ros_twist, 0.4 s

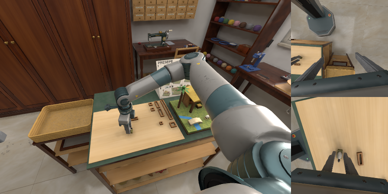R 525 -126 841, 0 0 -100, 86 -52 0, 33. L 462 318 1150, 0 0 -100, 0 100 0, 128. Base. Head -27 41. Camera 130 -37 1448, 66 -34 -66, -45 -89 0

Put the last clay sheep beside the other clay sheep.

right_twist: {linear: {x: -0.001, y: 0.001, z: -0.002}, angular: {x: 0.00, y: 0.00, z: 0.00}}
right_gripper: {position: 0.009}
left_twist: {linear: {x: 0.000, y: 0.000, z: 0.000}, angular: {x: 0.00, y: 0.00, z: 0.00}}
left_gripper: {position: 0.128}
cmd_vel: {linear: {x: 0.000, y: 0.000}, angular: {z: 0.000}}
head: {pan: 0.00, tilt: 0.00}
